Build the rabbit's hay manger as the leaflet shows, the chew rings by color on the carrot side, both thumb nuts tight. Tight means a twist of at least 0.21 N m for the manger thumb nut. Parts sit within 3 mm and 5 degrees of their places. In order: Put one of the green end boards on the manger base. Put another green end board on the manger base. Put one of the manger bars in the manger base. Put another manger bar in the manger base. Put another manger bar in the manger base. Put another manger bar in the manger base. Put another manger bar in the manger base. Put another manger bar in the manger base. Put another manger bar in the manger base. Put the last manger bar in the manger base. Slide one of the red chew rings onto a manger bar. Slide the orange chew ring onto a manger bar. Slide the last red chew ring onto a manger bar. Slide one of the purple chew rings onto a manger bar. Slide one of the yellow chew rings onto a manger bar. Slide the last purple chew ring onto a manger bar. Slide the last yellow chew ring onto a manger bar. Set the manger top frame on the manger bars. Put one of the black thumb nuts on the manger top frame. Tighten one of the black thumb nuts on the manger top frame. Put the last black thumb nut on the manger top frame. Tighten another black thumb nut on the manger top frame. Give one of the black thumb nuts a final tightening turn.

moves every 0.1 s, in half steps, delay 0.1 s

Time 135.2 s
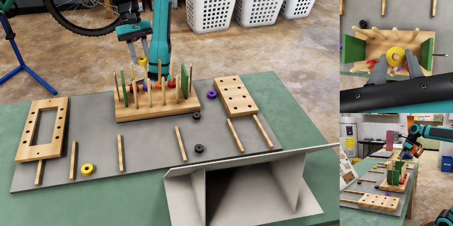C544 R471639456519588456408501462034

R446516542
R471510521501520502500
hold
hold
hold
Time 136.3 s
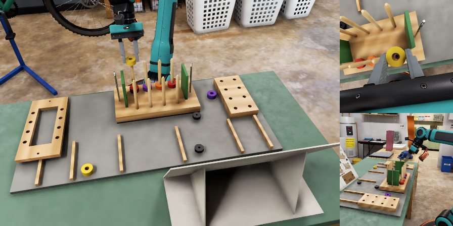C544 R462645463509588454402500482034

R500590500
R501592502
R500586503
R500574503
R498566501
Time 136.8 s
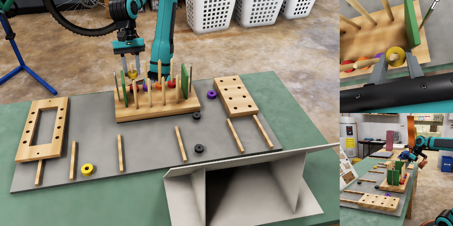C544 R463661463509588454402500482034

R498554501
R498542501
R500528503
hold
hold
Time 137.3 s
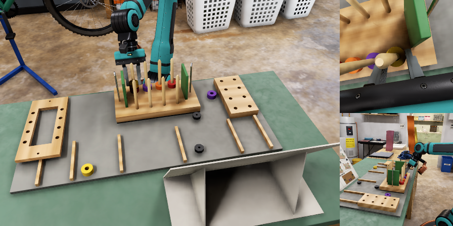C544 R462671463509588454402500482034

hold
hold
R500500500500500500510
R500498500500500500507
hold
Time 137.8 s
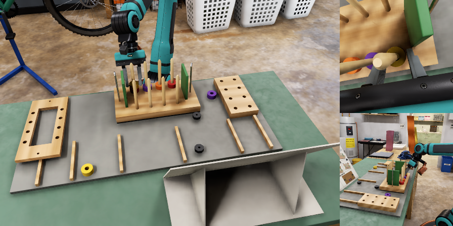C544 R462672463509588454402500482044

hold
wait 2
R498476514
R496448528
R493406548501498502500
R494374559501498502517
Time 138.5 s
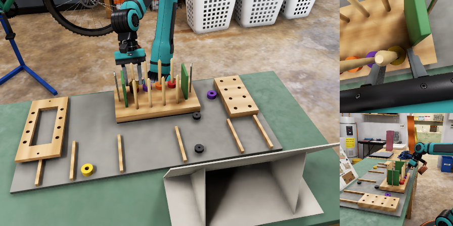C544 R462670465509588454402500482041

R500358557504494502500
R510360547507490502500
R533384528514478502500
R558412512522468506500
R582444500529454509500
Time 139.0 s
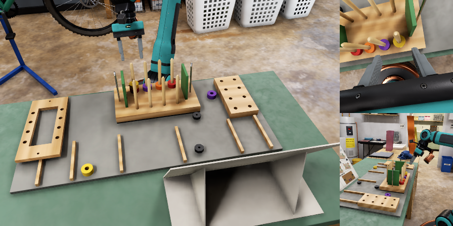C544 R463646474509590457403500478058

R597466494532446514500
R605480491536440516500
R608490488536440518500
R608494488534438522500
R608498488533438525500
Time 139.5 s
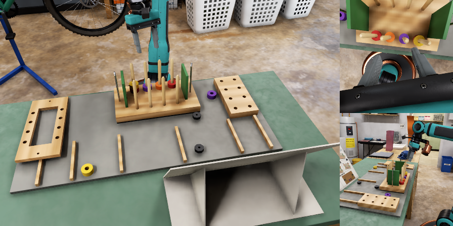C544 R480639474511597480415499448058

R608500488530436528500
R609500487530436530500
R610500484526436533500
R611500483524434537500
R615500481521432539500
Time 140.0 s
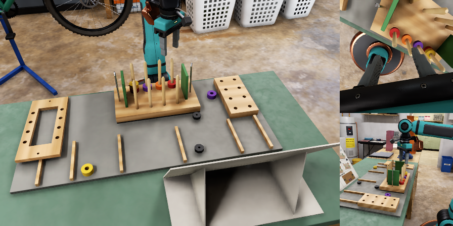C544 R499638471496600501442499418058

R616502480518430541500
R621518476514428547500
R626538475511426549500
R617576474506430545500
R606612475502438540500
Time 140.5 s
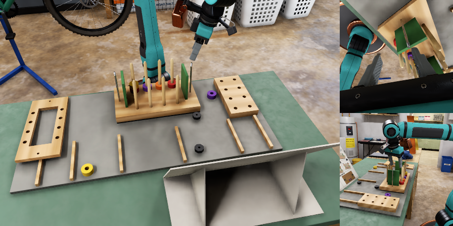C544 R518639467470595505480499402058

R580642481500452530500
R558658488498466521500
R535644494499478513500
R520620497498486507500
R509578499
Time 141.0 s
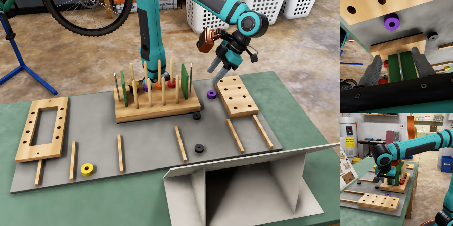C544 R537665463448585491516500401058

R503542500
hold
hold
hold
hold
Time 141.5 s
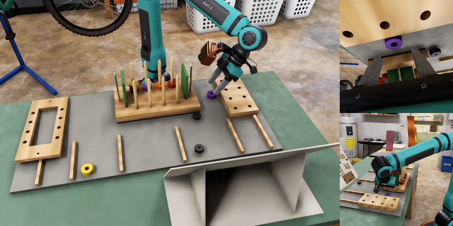C544 R538675462447584489519499402058

hold
hold
hold
R497496502
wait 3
R497520502
R497542502
R495556504
R497554502
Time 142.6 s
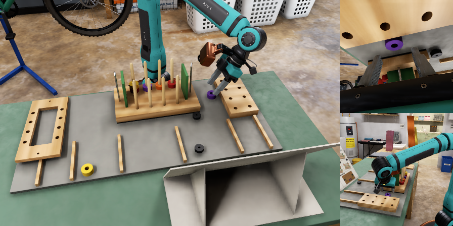C544 R537677462447584489519499402058

R497536502502500499500
hold
hold
hold
hold
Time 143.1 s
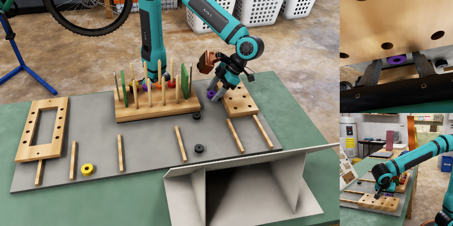C544 R537684463447584490519500402058

R498498501500500500460
R498498501500500500460
R500498503500500500460
R500498503500500500465
R500494503
R497472502500498500500
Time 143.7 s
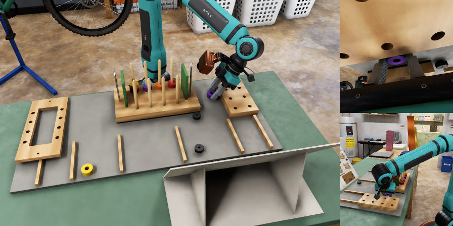C544 R537684463447584490519500402035

R494442505500496500500
R481400511500484500500
R468366521498472501500
R452342530498460501500
R441328538497448500500
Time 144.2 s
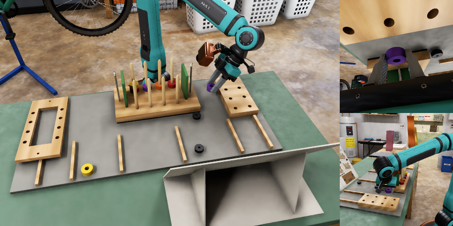C544 R536676463448584488523501403035

R425330540500436500500
R412338542500424500500
R395364537500410500500
R386394534498398501500
R389432524496402501500
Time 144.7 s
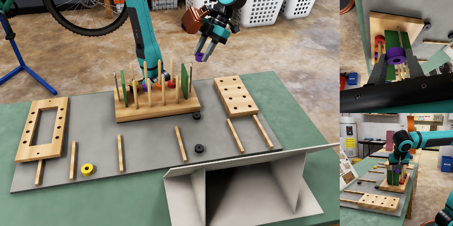C544 R522643470458585467562501422035

R402466515496412501500
R418490506497426500500
R427504501498434501500
R433510497497440500500
R439516490497444500500
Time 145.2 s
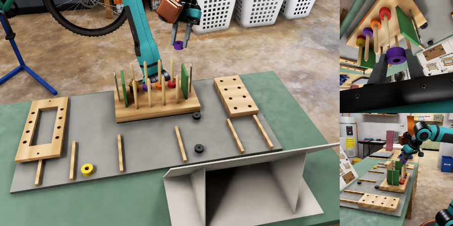C544 R504635473483585450595500468035

R442520485497448500500
R445522483498452501500
R446524480498456501500
R449522478497458500500
R455522479497464500500
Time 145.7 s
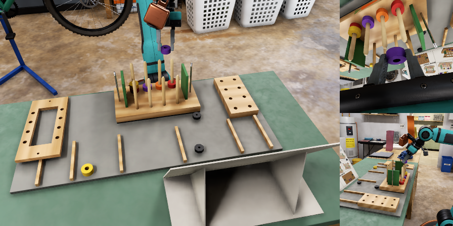C544 R494638471500585447600500499035

R469514485
hold
hold
R497500500
hold
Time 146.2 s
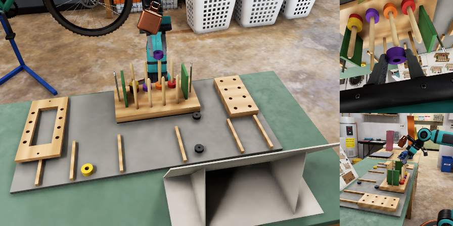C544 R487641468510584447598500518035

hold
R500514497
R499528496497500500500
R499546496
R500558497
R500576500
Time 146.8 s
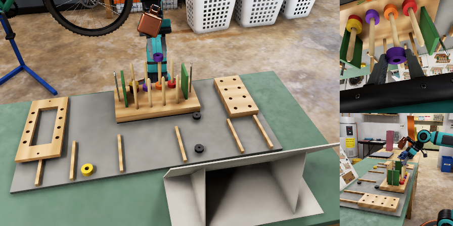C544 R487645467510584446598500518035

R500604497
R499600498
R500588500
R498576501
R500566500
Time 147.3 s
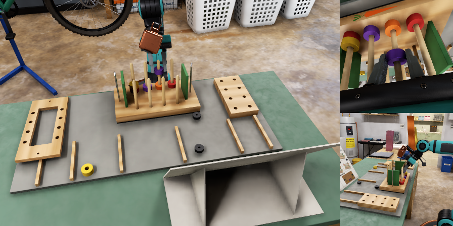C544 R487660467510583446598500518035

R501554502
R501544502
hold
R498514501
hold
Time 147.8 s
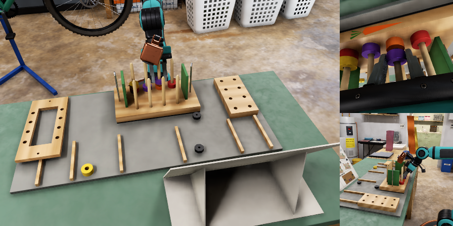C544 R487671467510583446598500518035

R500502500
hold
R500500500
hold
hold
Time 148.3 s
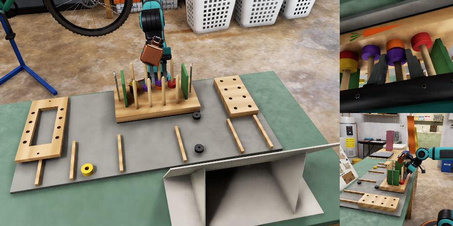C544 R487672467510583446598500518035

R500500500
R502500499
hold
hold
hold
R500500500500500500510
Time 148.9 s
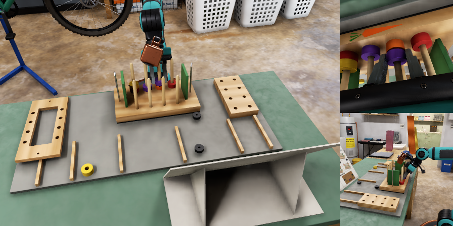C544 R487672467510583446598500518035

R500500500500500500506
hold
hold
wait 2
R496474515
R495446534
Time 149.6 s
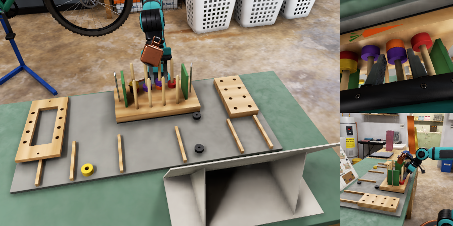C544 R487672467510583446598500518041

R490402557
R486370572500500500517
R488358568
R488366548501498502500
R483392507508492501500
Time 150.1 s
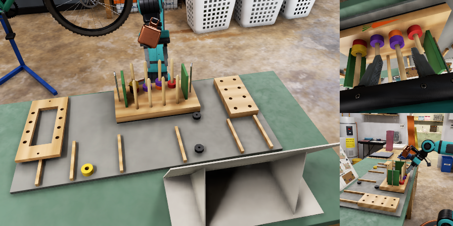C544 R485658475510583446598500518057

R472420461516486505500
R459448416528478507500
R446470381534472510500
R437486363538466512500
R432494352541464515500
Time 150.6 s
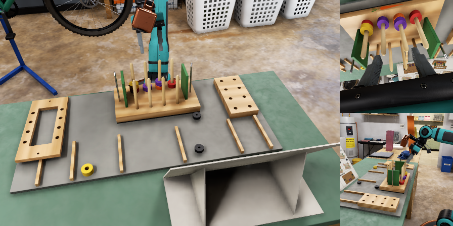C544 R481640473511588453597501525058

R428500350542464517500
R425502347541462519500
R423504343541462522500
R421506340540460525500
R417510335540460528500
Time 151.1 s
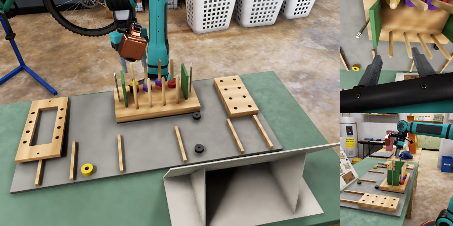C544 R468639445510598481588500547058

R414522335540460531500
R414538335538460532500
R417560338534460532500
R421580345532462534500
R426600354526464533500
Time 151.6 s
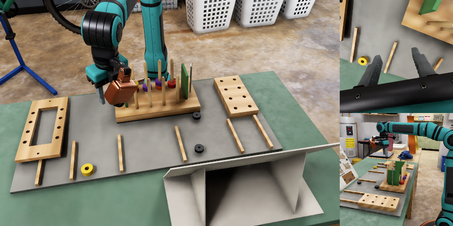C544 R451644411491599509571500571058

R429614361524466532500
R433622371521468532500
R440620383517470530500
R452600404513476525500
R465576429509482519500
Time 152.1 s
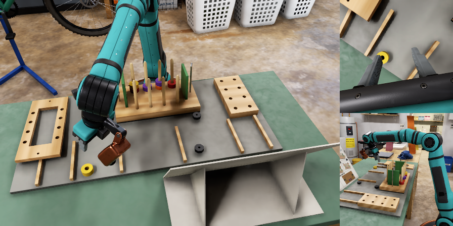C544 R437665384468592521554499584058

R479544458504488512500
hold
hold
hold
hold
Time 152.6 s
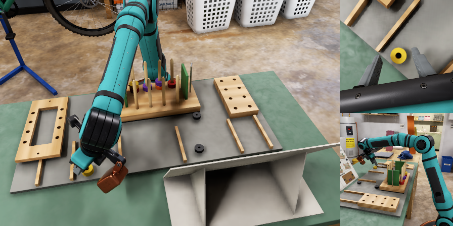C544 R433675375459589522547500588058

hold
hold
R502496503
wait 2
R502518503
R501540504
R501554504
R501552504
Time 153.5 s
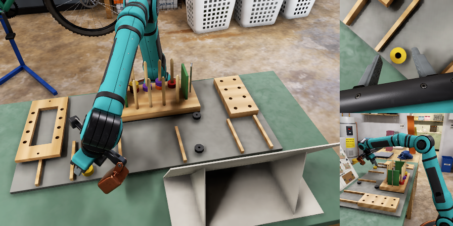C544 R433676375459589521546501589058

R502536503
hold
hold
hold
hold
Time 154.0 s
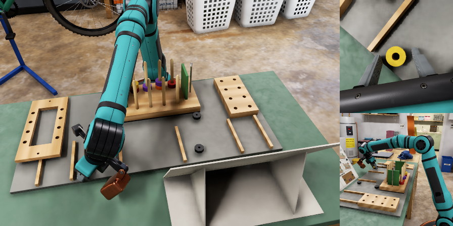C544 R433684375459589521546500589058

R500498503501500502460
R500498503501500502460
R501498502500500500460
R501496502500500500466
R501494502
R502474503
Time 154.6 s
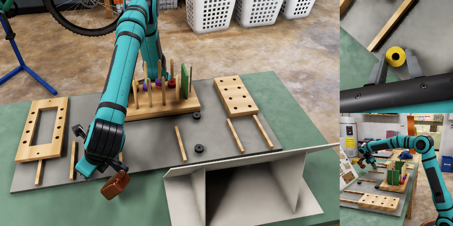C544 R433685375458588521546500589034

R504450509500496500500
R518418529500484500500
R533396552500468500500
R553380580500452500500
R566374601500438500500
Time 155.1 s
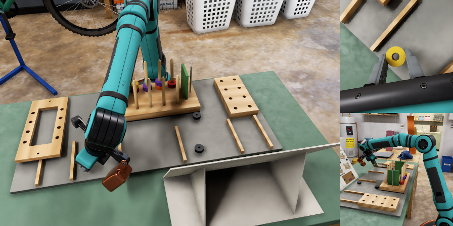C544 R434678377458588520543500590034

R576372611500430500500
R579374618500426500500
R583378620500424500500
R585384626500422500500
R591398632499418498500
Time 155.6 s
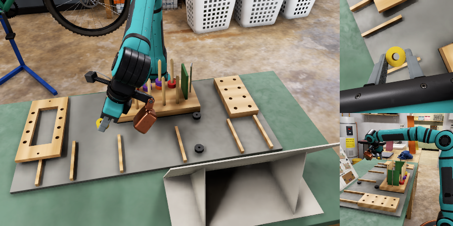C544 R448652398453588499498500600034

R597414640499414498500
R602444646499410498500
R608470651500406500500
R610494655502404499500
R613506658502404499500
